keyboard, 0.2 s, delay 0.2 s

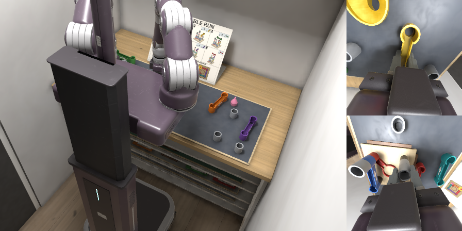R -6 995 1193, 0 100 -1, 18 1 98, 32. L -254 1080 1303, 0 100 0, -43 0 -90, 20. Base. Camera 1111, 4 72 70, 100 -6 0

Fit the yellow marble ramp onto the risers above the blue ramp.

R> r1 z21 L> r14 x20
